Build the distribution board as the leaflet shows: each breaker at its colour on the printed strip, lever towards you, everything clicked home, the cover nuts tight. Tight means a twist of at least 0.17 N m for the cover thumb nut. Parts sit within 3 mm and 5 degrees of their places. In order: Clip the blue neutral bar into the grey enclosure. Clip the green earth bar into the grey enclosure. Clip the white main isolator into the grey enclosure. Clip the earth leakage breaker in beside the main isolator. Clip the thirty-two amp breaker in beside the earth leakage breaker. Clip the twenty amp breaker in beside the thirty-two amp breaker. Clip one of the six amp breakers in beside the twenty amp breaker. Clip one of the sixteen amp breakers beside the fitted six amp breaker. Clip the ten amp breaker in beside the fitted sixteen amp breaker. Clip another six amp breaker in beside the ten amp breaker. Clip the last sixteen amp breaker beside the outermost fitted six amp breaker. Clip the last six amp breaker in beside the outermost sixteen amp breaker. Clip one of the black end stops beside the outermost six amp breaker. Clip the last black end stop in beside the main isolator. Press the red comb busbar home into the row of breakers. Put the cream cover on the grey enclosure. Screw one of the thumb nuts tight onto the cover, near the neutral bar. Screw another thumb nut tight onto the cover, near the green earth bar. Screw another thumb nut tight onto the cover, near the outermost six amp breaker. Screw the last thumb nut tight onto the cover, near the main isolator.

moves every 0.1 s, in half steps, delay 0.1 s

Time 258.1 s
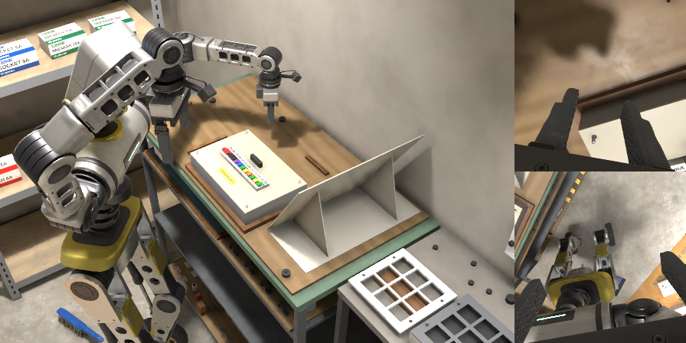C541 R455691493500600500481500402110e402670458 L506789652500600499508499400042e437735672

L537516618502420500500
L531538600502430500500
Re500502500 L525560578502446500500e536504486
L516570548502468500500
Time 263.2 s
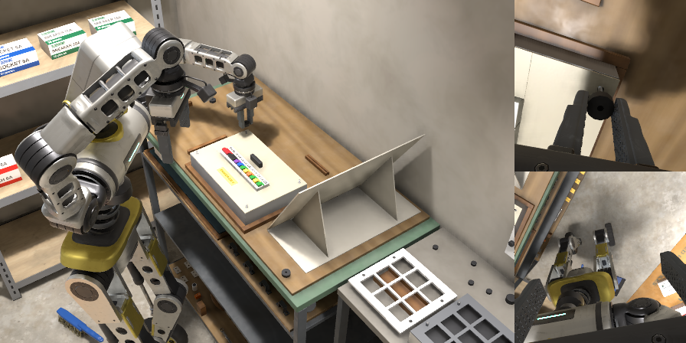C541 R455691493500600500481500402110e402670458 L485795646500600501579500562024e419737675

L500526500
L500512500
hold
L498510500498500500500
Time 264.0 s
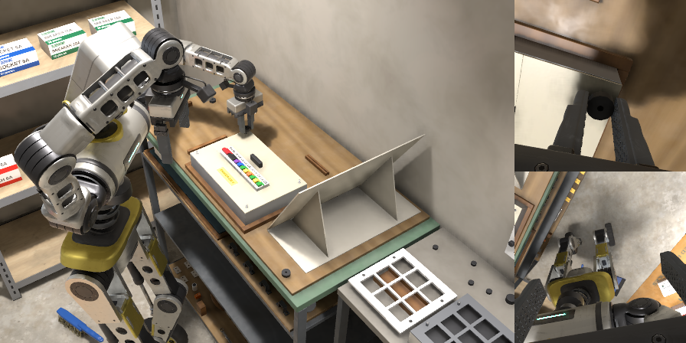C541 R455691493500600500481500402110e402670458 L485798646501600500579499562024e419737675

hold
L502502498
L502502500
L502502502
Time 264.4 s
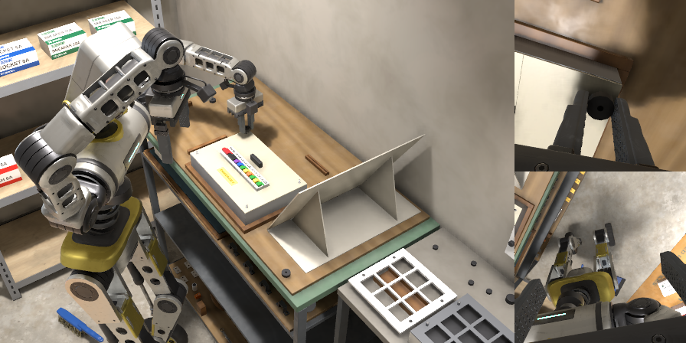C541 R455691493500600500481500402110e402670458 L485798646500600500579500562024e419737675

L500502504
L498502506
L496502504
L494504500
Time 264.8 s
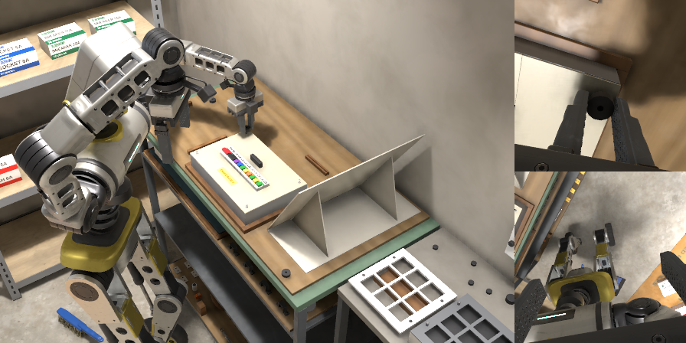C541 R455691493500600500481500402110e402670458 L485798646500600500579500562024e419737675

L496504498
L500500496
L502500496
L504500496
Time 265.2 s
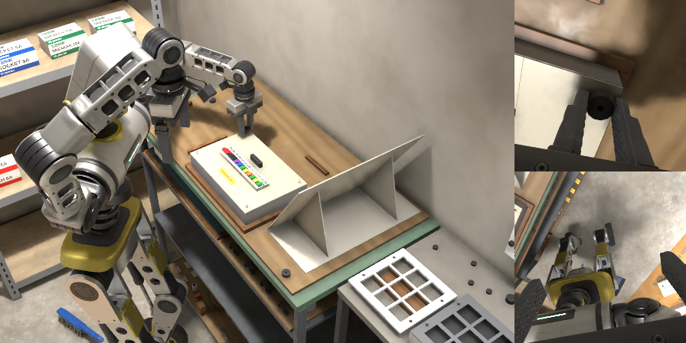C541 R455691493500600500481500402110e402670458 L485799646500600500579500562024e419737675

L504500498
L506500500
L504500502
L504500504
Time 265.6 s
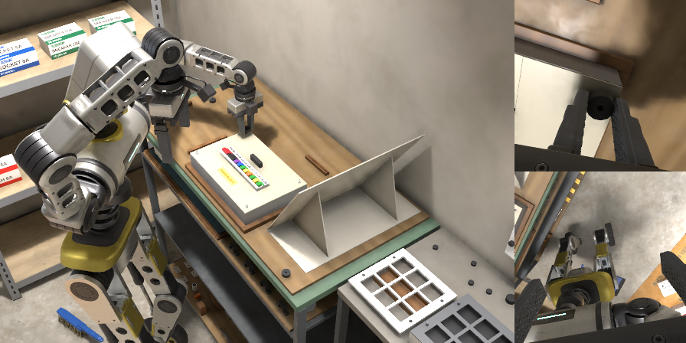C541 R455691493500600500481500402110e402670458 L485799646499600500579501562024e420737675

L500500504
L498500502
hold
L502502498
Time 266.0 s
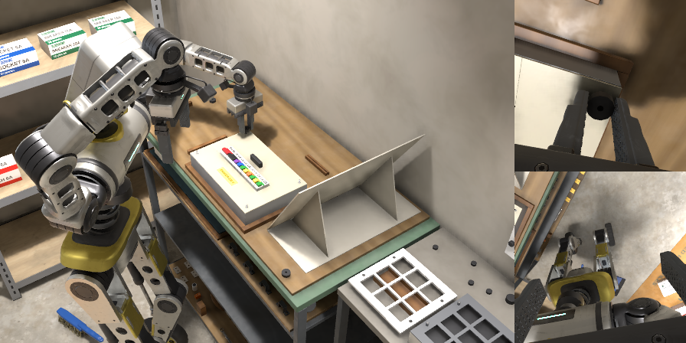C541 R455691493500600500481500402110e402670458 L485799646500600500579500562024e419737675

hold
L500504498
hold
hold
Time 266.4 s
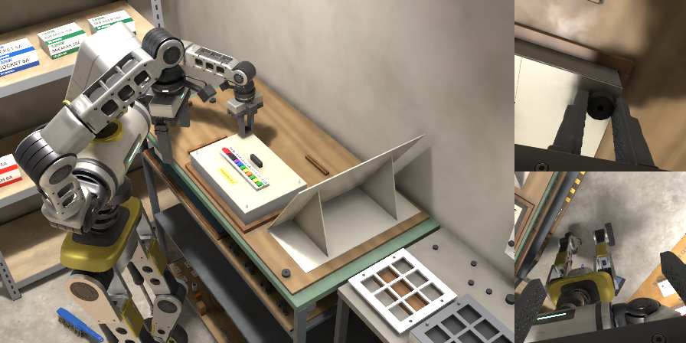C541 R455691493500600500481500402110e402670458 L485799646500600500579500562024e419737675

hold
L500504500
L500508500
hold
L502504498500504500500
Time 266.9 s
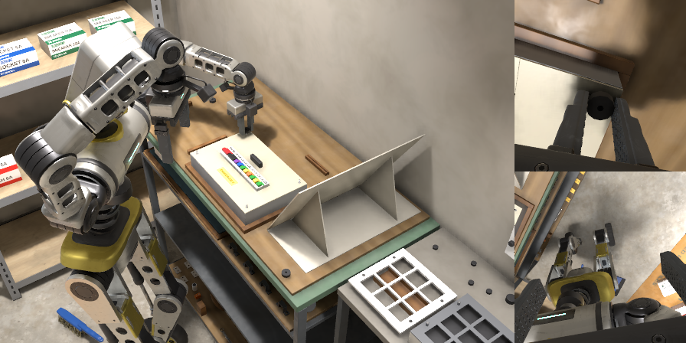C541 R455691493500600500481500402110e402670458 L485800646500600500579500562024e419737675

L502504498500530500500
L502504498500562500500
L500504498500592500500
L500504498500610500500
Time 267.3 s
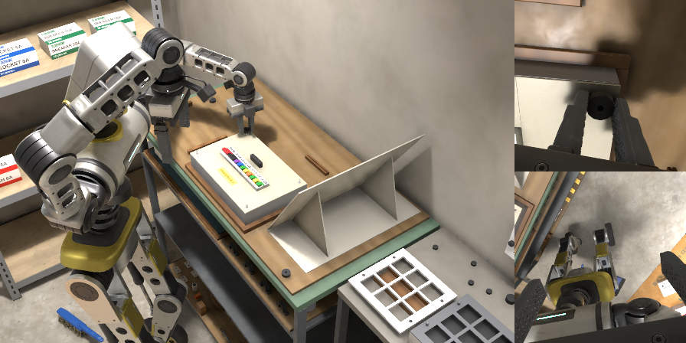C541 R455691493500600500481500402110e402670458 L485800646500600500594500534024e419736675

L500504498500618500500e502504500
L502504498500620500500
L502502498500620500500
L502502498500620500500
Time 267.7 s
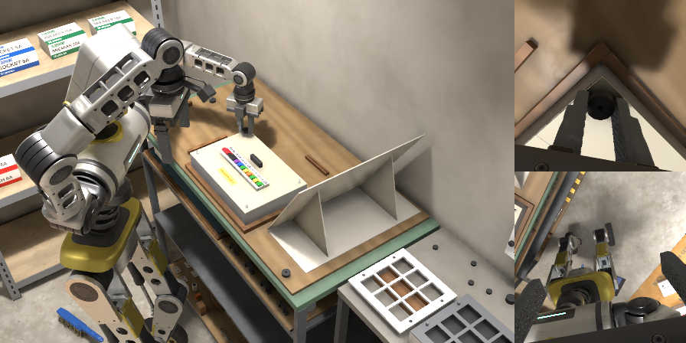C541 R455691493500600500481500402110e402671459 L485800646500600500587500450024e419737675

L502502498500620500500
Re500498500 L502502498500620500500e502504500
L502502498500620500500
L502502498500620500500
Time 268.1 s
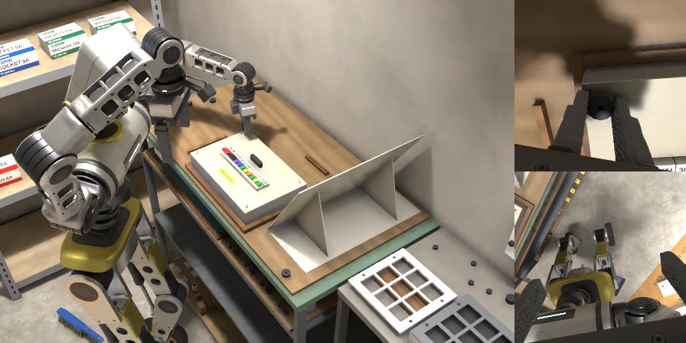C541 R455691494500600500481500402110e402671459 L485800646500600500516500401024e419737675

L502502498500620500500
L502502498500618500500
L502502498500618500500
Re500498500 L502502498500620500500e502506500
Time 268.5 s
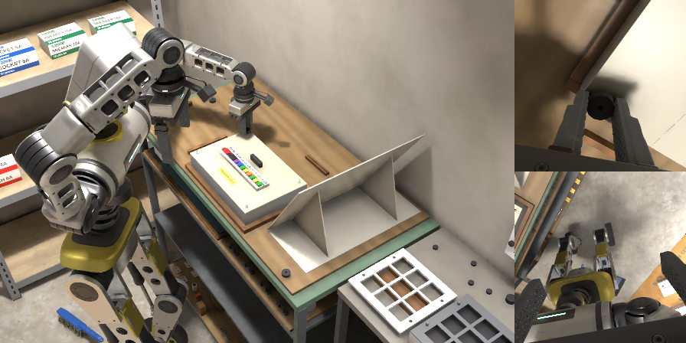C541 R455691494500600500481500402110e402671459 L485800646500600500434500425024e419736675

L502502498500620500500
L502502498500620500500
L502502498500620500500
L502500498500620500500
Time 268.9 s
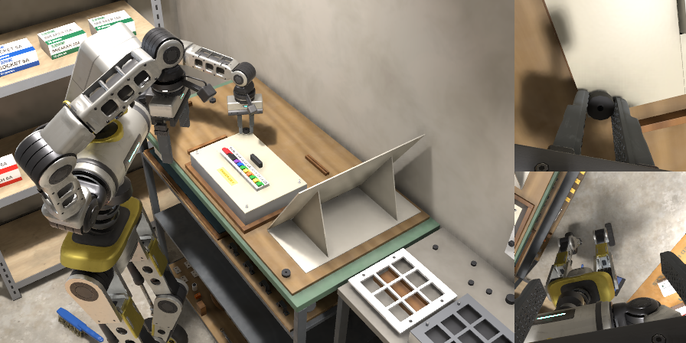C541 R455691493500600500481500402110e402670458 L485800647500600500400500504024e419736675

L502500498500620500500
L502500498500620500500
Re500498500 L502500498500618500500e502506500
L502500498500614500500
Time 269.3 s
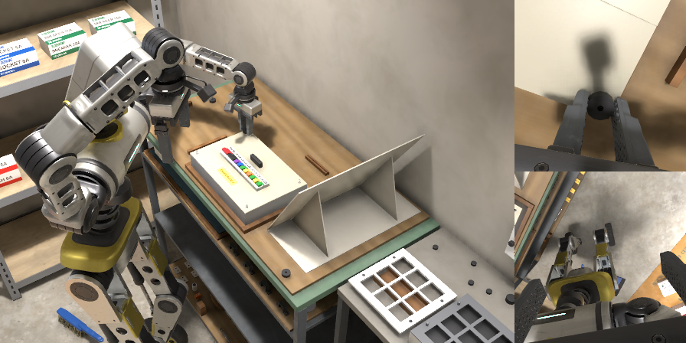C541 R455691493500600500481500402110e402670458 L485800646500600500441500581024e419736675

L502500498500600500500
L500500498500574500510
L500500498500514500507
L500498498500454500500
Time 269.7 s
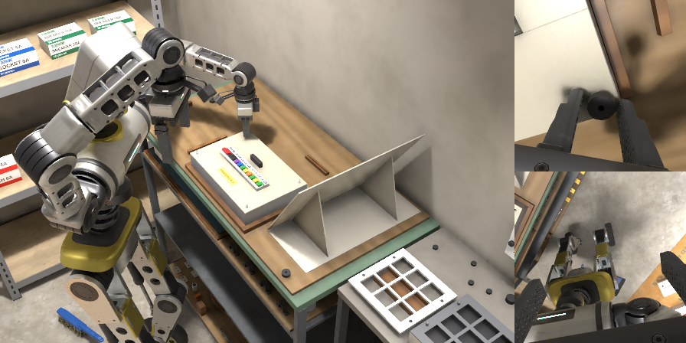C541 R455691493500600500481500402110e402670458 L485800646500600500500500600034e419736675

L500498500500412500500
L500500500500390500500
Re500500498 L500500500500384500500e500506500
L500500500500382500500
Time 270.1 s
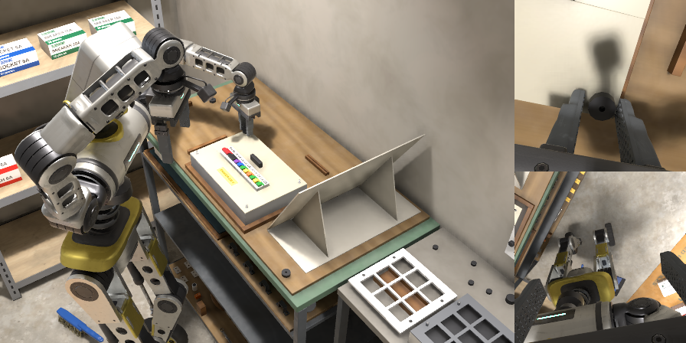C541 R455691493500600500481500402110e402670458 L485800646500600500437500578031e419736675

L500500500500382500500
L498502500500382500500
L500500500500382500500
L500500500500382500500
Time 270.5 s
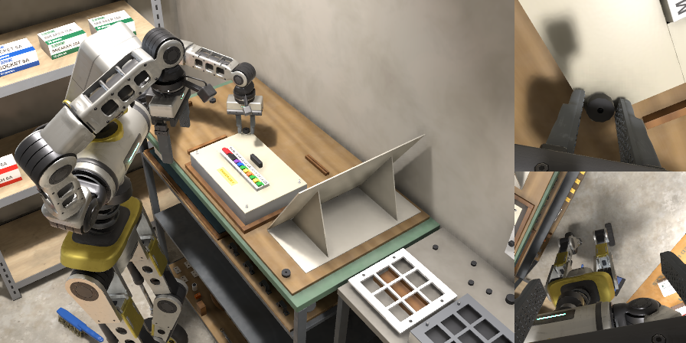C541 R455691493500600500481500402110e402670458 L485800646500600500400500500031e419736675

L500500500500382500500e500504500
L500500500500382500500
L500498500500382500500
L500500500500382500500
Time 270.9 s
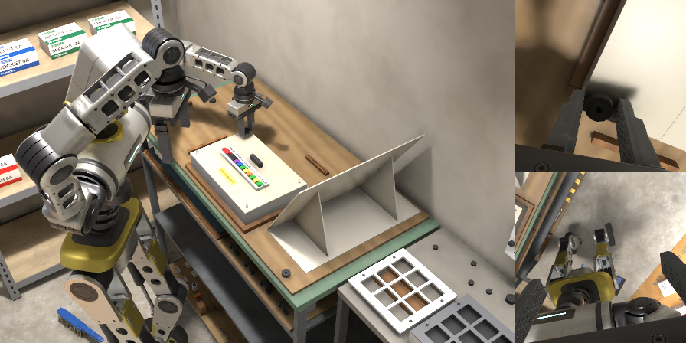C541 R455691493500600500481500402110e402671459 L485800646500600500437500422031e419737675

L500502500500382500500
Re500498500 L500500500500382500500e500506500
L500500500500384500500
L502500500500384500500
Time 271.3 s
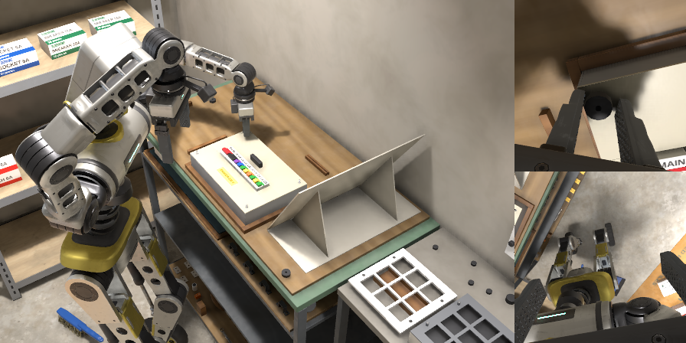C541 R455691493500600500481500402110e402670459 L485800646500600500521500402031e419737675

L500500500500382500500
L500500500500382500500
L500500500500382500500
Re500498500 L500500500500382498500e496506500
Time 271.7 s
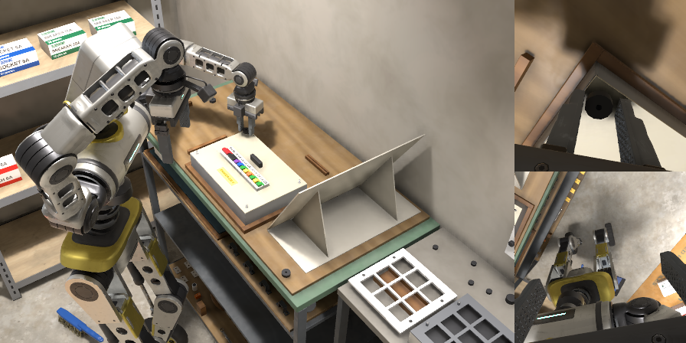C541 R455691493500600500481500402110e402670458 L485800646499600500589501454031e420736675

L500500500500382498500
L500500500500384500500
L500500500500400500500
L500500500500422500500
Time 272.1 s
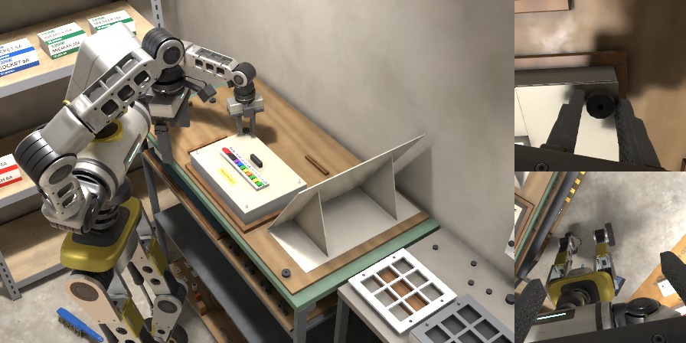C541 R455691493500600500481500402110e402670458 L485800646500600500593500538031e419737675

L500500500500456500500
L500500500
L500500500500498500500
hold
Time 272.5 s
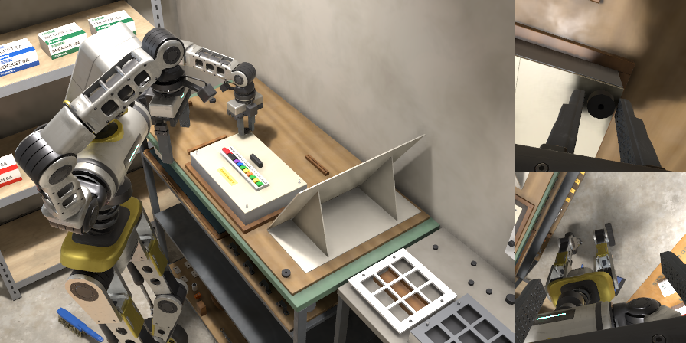C541 R455691493500600500481500402110e402670458 L485800646500600500579500562031e420737675

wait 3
L500500500500532500487
L500500500500566500500
L500500500498592500500
Re500498500 L500500500498608500500e498506500
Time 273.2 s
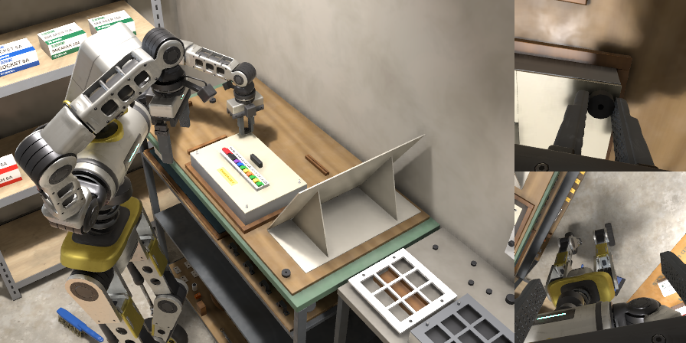C541 R455691493500600500481500402110e402670458 L485800646500600500591500541023e420736675

L500500500500616500500
L500500502500618500500
L502500502500618500500
L502500500500618500500
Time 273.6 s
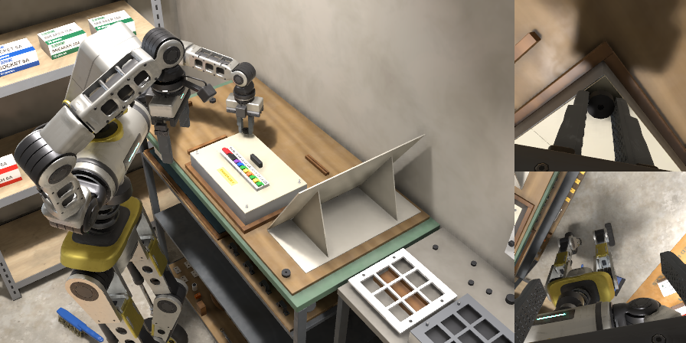C541 R455691493500600500481500402110e402670458 L485800646500600500591500459023e419737675

L502500500500618500500
L504500500500618500500e500502498
L504500500500618498500
L504500500500618498500
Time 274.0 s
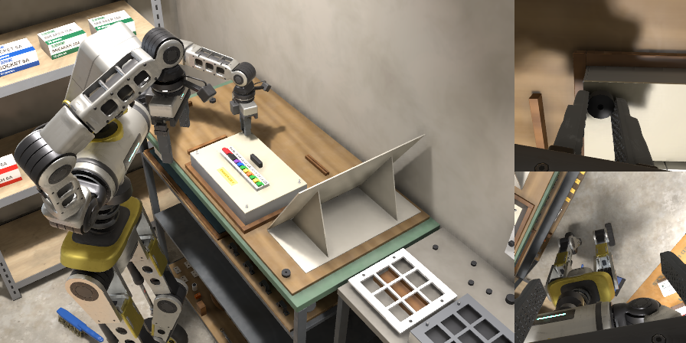C541 R455691493500600500481500402110e402670458 L484800646499600500526500404023e419736675

L504500498500620500500
L504500498500620500500
Re500498500 L502500498500618498500e500506500
L502500498500618498500
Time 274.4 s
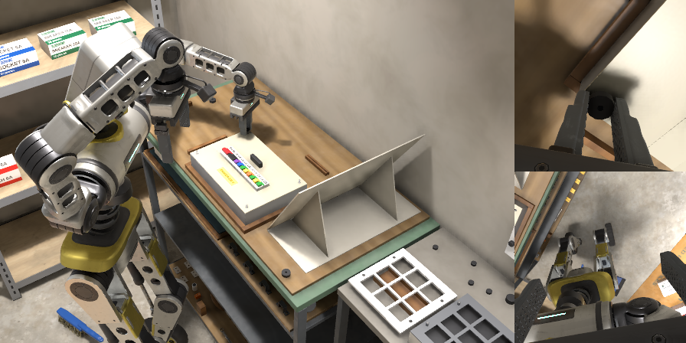C541 R455691494500600500481500402110e402670459 L485800646499600500441500419022e420736675

L502500498500618500500
L502500496500618500500
L502500496498618500500
L502500496498618500500
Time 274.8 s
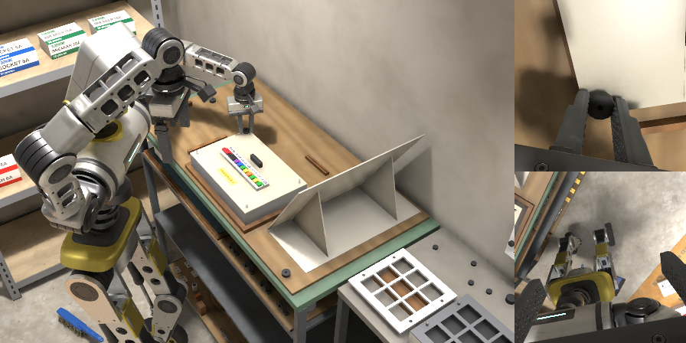C541 R455691494500600500481500402110e402670459 L485800647500600501400500494022e419736675

L500498496500618500500e500502500
L500498496500618500500
L500498496500620500500
L500498496500616502500
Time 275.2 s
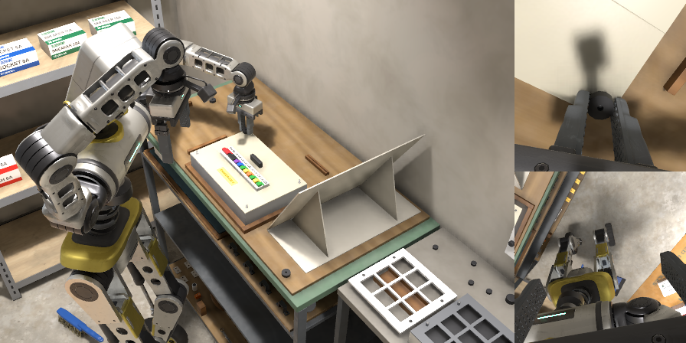C541 R455691494500600500481500402110e402671459 L485800646501600501432500574022e419736675

L500498498500600502500
Re500498500 L500498498500574500510e500506500
L500498498500514500509
L500500498500454500500
